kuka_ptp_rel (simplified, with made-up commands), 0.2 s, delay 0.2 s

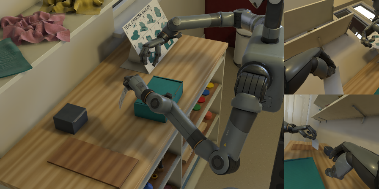R joints 41 65 -39 99 120 -40 -24, 610 -129 187, -3 58 -81, 67 61 41, 33, tips 16 22 124, 26 71 125, 6 71 124, -13 40 67. L joints 3 31 -24 116 -10 -13 39, 608 114 212, 74 -36 -57, -51 26 -82, 0, tips 16 -42 122, 24 -53 124, 6 -54 123, -13 -42 58. Torso joints 738. Base. Camera -62 1414 1248, 34 -73 -60, -92 -39 -5

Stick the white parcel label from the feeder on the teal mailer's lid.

R: PTP_REL {A1 -1.70, A2 -1.46, A3 0.29, A4 0.98, A5 2.72, A6 3.84, A7 1.71}
R: GRIP(32.9)
L: PTP_REL {A1 -0.37, A2 -4.45, A3 -2.98, A4 1.42, A5 -4.00, A6 -3.32, A7 -1.07}
L: GRIP(0.6)
L: SET_middle({middle_x 0.0, middle_y 0.9, middle_z 0.1})
